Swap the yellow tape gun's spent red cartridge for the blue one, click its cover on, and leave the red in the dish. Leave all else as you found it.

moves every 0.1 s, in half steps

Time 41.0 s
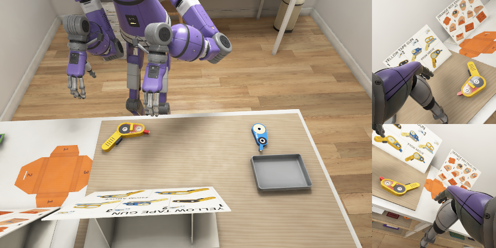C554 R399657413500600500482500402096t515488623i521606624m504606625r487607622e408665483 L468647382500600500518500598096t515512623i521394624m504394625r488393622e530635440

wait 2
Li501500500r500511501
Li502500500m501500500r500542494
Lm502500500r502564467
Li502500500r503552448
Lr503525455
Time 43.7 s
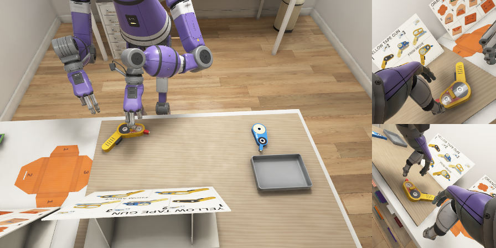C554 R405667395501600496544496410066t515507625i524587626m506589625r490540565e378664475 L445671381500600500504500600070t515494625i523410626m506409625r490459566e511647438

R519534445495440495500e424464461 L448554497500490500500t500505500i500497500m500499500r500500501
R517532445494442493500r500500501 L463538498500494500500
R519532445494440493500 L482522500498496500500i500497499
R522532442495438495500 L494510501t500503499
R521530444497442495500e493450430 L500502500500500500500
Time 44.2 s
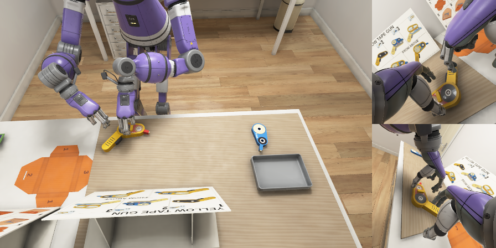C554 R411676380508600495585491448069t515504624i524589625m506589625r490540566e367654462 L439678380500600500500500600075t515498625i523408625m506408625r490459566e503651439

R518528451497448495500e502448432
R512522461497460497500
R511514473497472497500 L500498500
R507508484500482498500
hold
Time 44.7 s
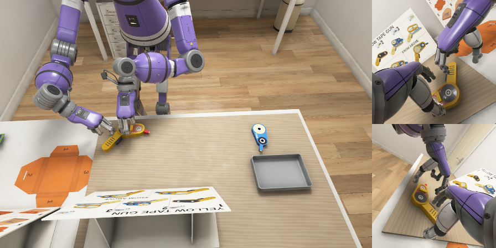C554 R414680372512599498596488475069t515504624i524589625m506589625r490540566e370643448 L439678380500600500500500600076t515498624i523408625m506408625r490459566e503651439

hold
R500502500 L500502500
R502516498498500500500 L502516500
R503532495498498500500 L502530500500498500500
R503536495 L502538500
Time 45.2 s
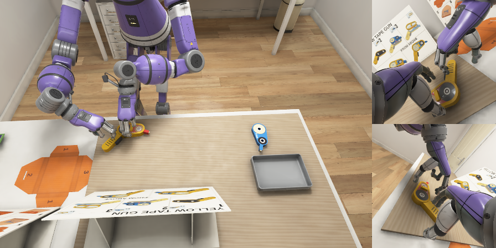C554 R414685372512599497596488475069t515504624i524589625m506589625r490540566e371644448 L439682380500600500499500600076t515498624i523408625m506408625r490459566e503652440

R502528498 L502538500
R500524500 L502534500
R500520500 L500526500
R498520500 L500516500
R498520502
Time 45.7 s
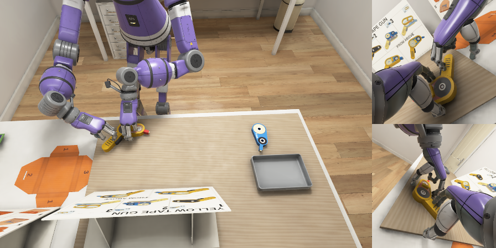C554 R414687371514599495596486476069t515504624i524589625m507589624r490540566e373644448 L439689381500600500499500600076t515498624i524408625m506408625r490459566e504654443

hold
Rm500501502
Ri500499500
hold
L499500496
L499500494
Rm499502503
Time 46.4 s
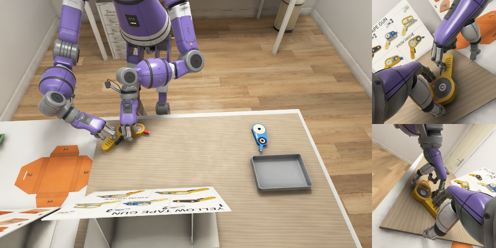C554 R414687371514599495596485476069t515504624i524589625m507588624r490540566e372644448 L439689380500600500499500600076t515498624i523408625m506408625r490459566e503654443

hold
hold
Rm499503503 Lt500495500i500505500m500505500
hold
Lt500495500i500505500m500505500
Lt500495500i500505500m500505500
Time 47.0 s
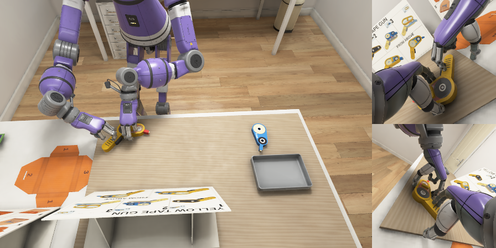C554 R414687371514599495596485476069t515504624i524589625m507588625r490540566e372644448 L439689380500600500499500600066t515494624i523413625m506413625r490459566e503654443

Lt500495500i500505500m500505500
Rm499504502 L502500498t500495500i500505500m500505500
Lt500501500i500505500m500505500
Li500505500m500505500
Li501500500m501505500
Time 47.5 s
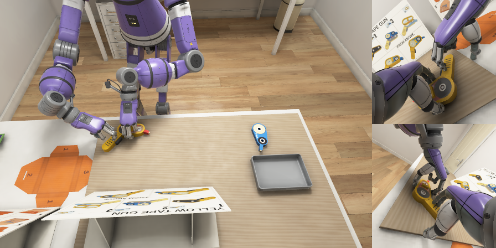C554 R414687371514599495596485476069t515504624i524589625m507589625r490540566e372644448 L439689380500600500499500600058t515493624i524419625m506421625r490459566e503654443

Rm498504502 Li500499500m501505500
Lt500489500i500505500m500504499r500500499
Lt502469496i499515498m499513496r500500497
Lt504452487i498524495m499522492
Lt505448483i498526494m499525491r500500497
R500522502 Lt505448482i497528493m499527490r500500497
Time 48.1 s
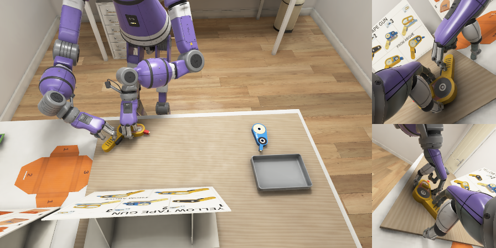C554 R414687371514599495596485476069t515504624i524589625m506589625r490540566e372644448 L439689380500600500499500600053t515489624i524420625m506422625r490459563e504654443

R500528500m499504502 L499500494
R500530500 L499498494500502502500i498529493r500500497
L501496494t506448481r500500497
L499494494
Rm499503503 L499490496r500499497
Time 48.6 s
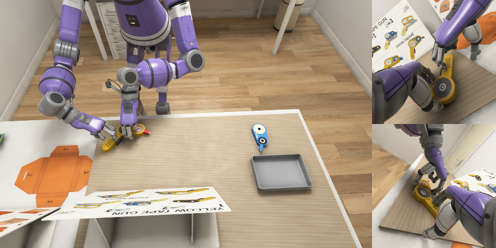C554 R414688371515599494596484476070t515504624i524589625m506590625r490540566e372644448 L439688380499600500500500600053t514489625i524421625m505423625r490459559e504654442

L500490498
L500492498
Ri500500501 L499488496i497528493r499499499
L499484496
L500482498
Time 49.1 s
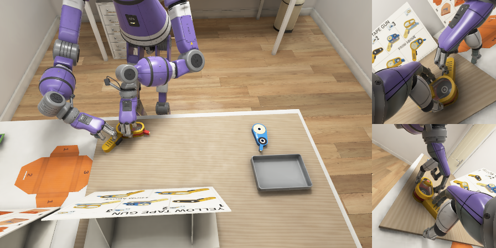C554 R414688371515599494596484476070t515504624i524589626m506590625r490540566e372644448 L439685380499600500500500600053t514489625i524421625m505423625r490458556e504653441

Rm499502503 L502482498
Ri500500499 L501486496
L501492496
hold
Rm499501503
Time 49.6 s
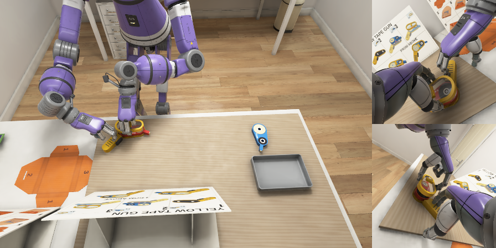C554 R414687371516599494596483476070t515504624i524589625m506590625r490540566e372644448 L439681380499600500500500600053t515489625i524421625m505423625r489458556e503652440

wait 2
L500500498
R499528504 L501498496e505494495
R499518504 L512490487500506500500
R499506504 L526480478500514500500
R501492504m499500502 L542464468500524500500
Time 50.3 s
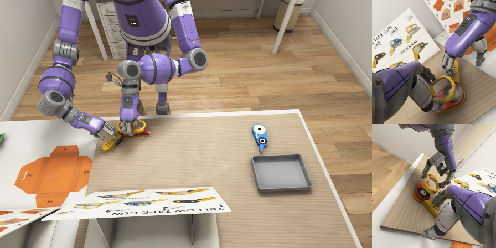C554 R414687371514599495596485476070t515504624i524589625m505591627r490540566e372644448 L443678377500600500507500600053t515489625i524421625m505423625r489458556e507650439

R503476503504502507500 L557450459500530500500
R509456502501510506500m500499499 L562444458500534500500
R515450505503522503500m501498498 L562444458500534500500
R524470509503536503500e482516520 L557450461500530500500
R533490509503548503500m501500498e473516526 L550458465500526502500
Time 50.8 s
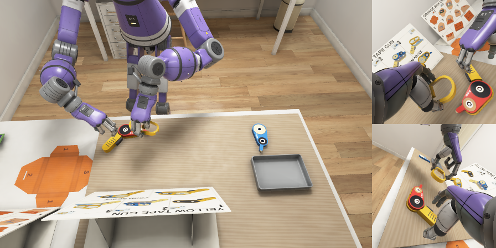C554 R418678373508600495589490456069t515504624i524589625m506589626r490540566e370646450 L459664366500600500536500593053t515489625i524421625m505423625r489458556e522638436

R536502513503552503500e483518526 L537470473500520502500
R537502512503554503500e503522524 L527478482500514500500
R539504512503554503500e509518514 L512490491
R539502510502554502500e518514508
R535504511504554501500
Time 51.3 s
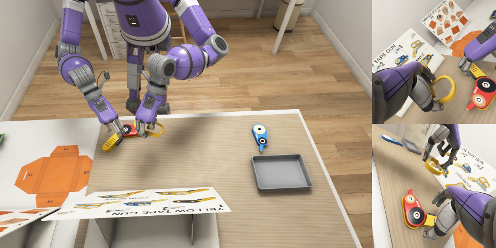C554 R428678376503600495557494418070t515504624i524589625m506590625r490540566e370651455 L463660362500600500544500590053t515489625i524421625m505423625r489458556e525634434

R537504510504554501500
R539502510504554501500
R537502510504554501500
R533502509504548501500
R528504508504540501500e543498493
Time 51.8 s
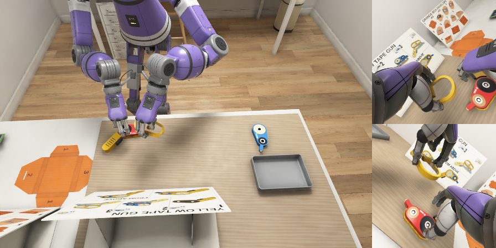C554 R438679378501600498512498401070t515504624i524589625m506590625r490540566e385655457 L463660362500600500544500590053t515489625i524421625m505423625r489458556e525634435

R520502506502530502500e524490487
R513502503502520502500e514492489 Lt504448481m500526491r500499500
R506502501502510500500e508496492
R502502502500504500500
hold
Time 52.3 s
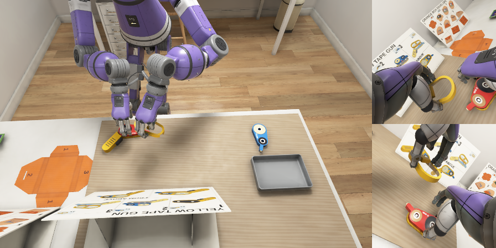C554 R440679379500600499499499400070t515504624i524589625m506590625r490540566e389654455 L463660362500600500544500590053t513489624i524421625m506422625r489457556e525634434

R500500500
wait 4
L500502502
hold
L500502502
Lt507448481
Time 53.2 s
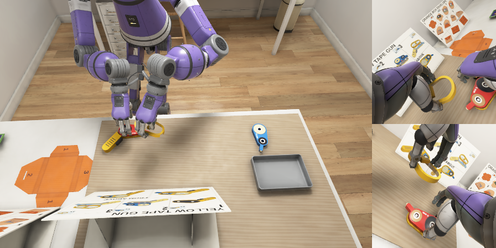C554 R440679379500600499499499400070t515504624i524589625m506590625r490540566e389654455 L463660363500600500544500590053t513489624i524421625m506422625r489457556e525634435

hold
R500504500
R498516502e487496499
R497528505e479496496
R497532503e484500501
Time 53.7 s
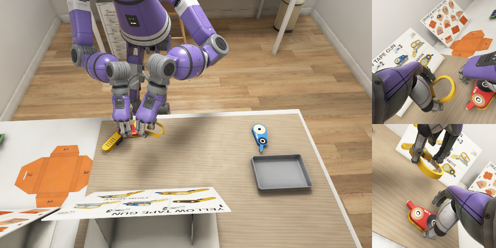C554 R439683380500600499499499400070t515504624i524589625m506590625r490540566e387653455 L463660363500600500544500590053t514489624i524421625m506423625r489457556e525634435

R498534502
R500530502
R500526502
R500516500
hold
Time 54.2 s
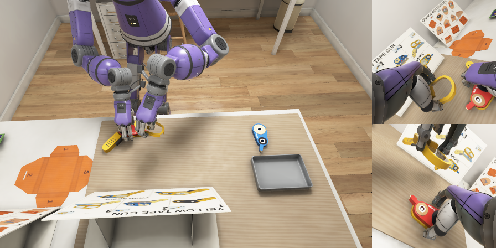C554 R439689380500600499499499400070t515504624i524589625m506590625r490540566e386655457 L463660363500600500544500590053t514489624i524420625m506423625r489457556e525634435

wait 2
Rt500506500i500494500m500495500
hold
Ri500494500m500495500
Rt500505500i500494500m500495500
Rt500505500i500494500m500495500
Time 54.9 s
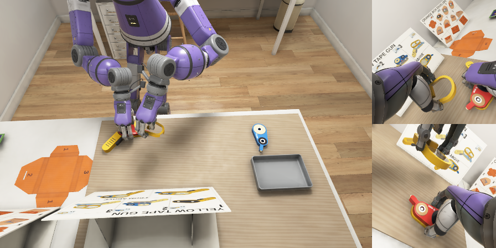C554 R439689380500600499499499400059t515510624i524583625m506585625r490540566e386655457 L463660363500600500544500590053t514489624i524420625m506423625r489457556e525634435

Ri500495500m500495500
Rt500504500i500495500m500495500
Rt500499500i500495500m500495500
Rm500501500
Rt501519497i499493499m500493498r500500499
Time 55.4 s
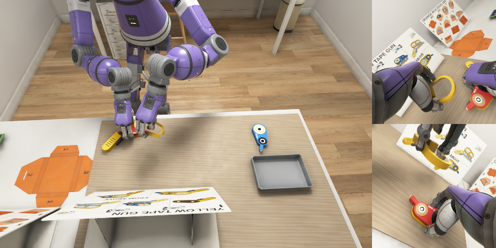C554 R439689380500600499499499400050t515512624i524575625m506578625r490540566e386655457 L463660363500600500544500590053t514489624i524420625m506423625r489457556e525634435

Rt503540490i498485497m499484495r500500497
Rt505552480i498477494m499476492
R500492500i498476493r500500497
R500478500t505550479i497473492m499473491r500500497
R500466500
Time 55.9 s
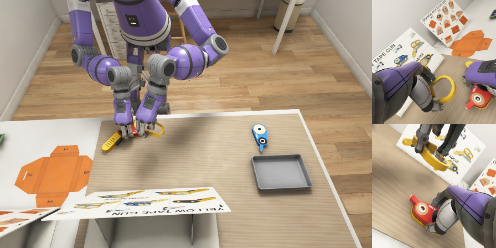C554 R439688380500600499499499400045t515517624i524575625m506578625r490540563e386654456 L463660363500600500544500590053t514489624i524420625m506423625r489457556e525634435

R500456500r500500497
R500458500
R502466500r500501497
R500480500 Lt507448481i497529492m500526491
hold
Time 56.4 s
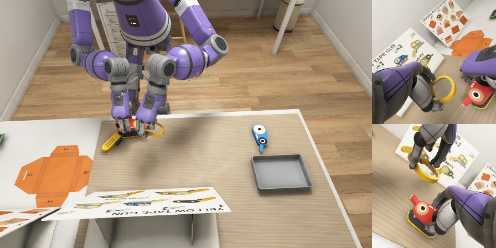C554 R439678380500600499499499400045t516517624i522576625m505578625r490541558e386652454 L463660363500600500544500590053t515489624i524420625m506423625r489457556e525634435

R500498500t504550479r500501498
hold
hold
B501501502
B505505510
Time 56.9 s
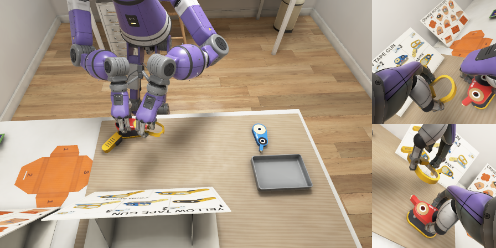C554 R440677380500600499499499400045t515517624i522575625m505578625r490542556e387652453 L464660363500600500544500590053t516489625i523420625m507423625r489457556e526634435

B509511521
Lt503448481i498529493m499525492 B514516531
B519521540
B523526550
B525530557
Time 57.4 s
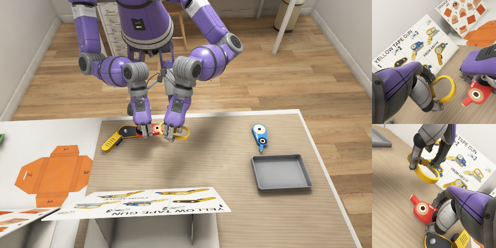C554 R464677371500600499512499401045t515517624i522575625m505578625r490542556e402652437 L490660357500600500532500595053t515489624i523420625m507422626r489457556e543634437

Rt503550479i499473492m501474491r500501500 B527534563
R502500502 B529536568
B531538572
B531538572
B531538571
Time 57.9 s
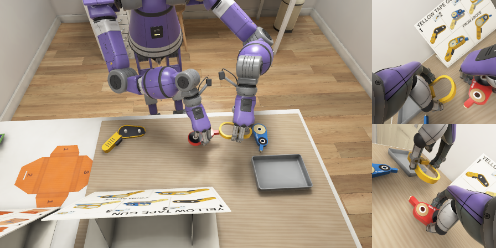C554 R512677364500600499535499406044t513517624i524575625m507578625r490543556e440652412 L540660357500600500509500600053t515489624i524420625m507422626r489457556e576634448

B530536568
B529535566
B526532561
B523528553
Rt507550479m498472490 B520524545
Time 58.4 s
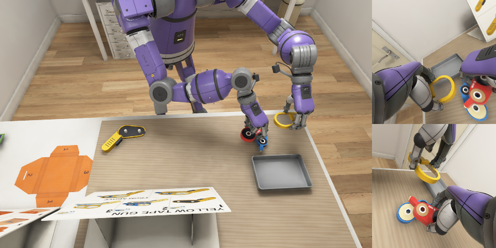C554 R566678370500600499558499419044t512517624i524575625m507578625r490543556e479652398 L596660370499600500483500598053t514489624i524420625m507422626r489457556e603634465

B516519537
B511513526
B507507515
hold
Rt508550479
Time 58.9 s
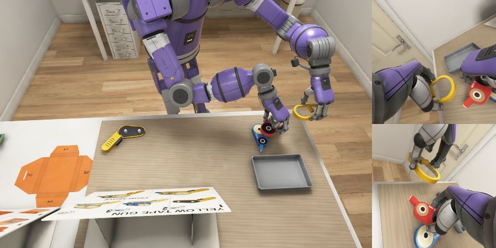C554 R583678375500600499565499424044t513517624i524575625m505578625r490543556e494652395 L612660377500600500474500597053t514489624i524420625m507422626r489457556e611634473

hold
hold
hold
hold
hold
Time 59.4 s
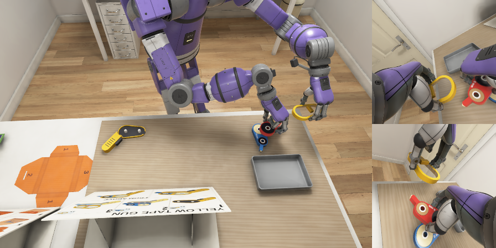C554 R582677374501600499565499424045t516516624i524575625m505578625r490543556e494652395 L612660377500600500474500597053t514489624i524420625m507422626r489457556e611634472

R498500482
R498502462
R497504439
R497504421
R495504413500498500500
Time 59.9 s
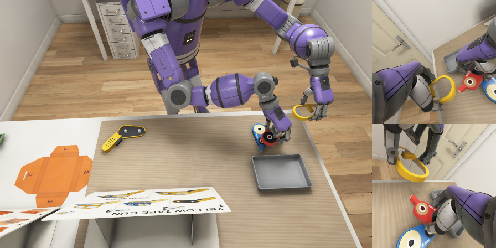C554 R582678362500600499565499424045t516516624i524575625m505577625r490543556e493649391 L612660377500600500474500597053t514489624i524420625m507422626r489457556e611634472

R495504409
R494506405
R494506407500500500500
R494504417
R497502429t504550478m500474490
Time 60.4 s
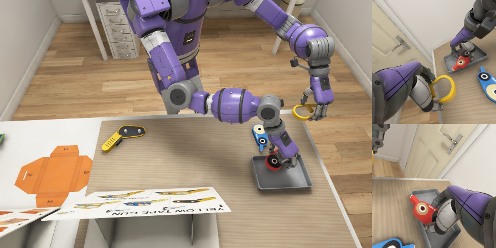C554 R580680338500600500566500425045t516516624i524575625m505577625r490543556e495641383 L612660377500600500474500597053t514489624i524420625m507422626r489457556e611634472

R497502449
R499500467 Lt506448481m499526491
R499500484
hold
hold
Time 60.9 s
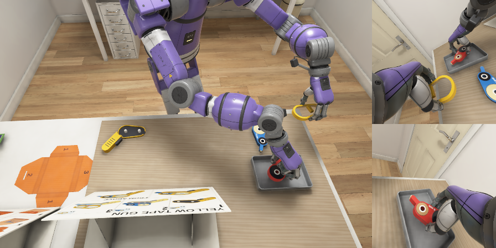C554 R580680330500600500566500425045t515516624i524575625m506578625r490543556e497638381 L612660377500600500474500597053t515489624i524420625m507422626r489457556e611634472

hold
R498512502
R497524503
R497530503
R500526502
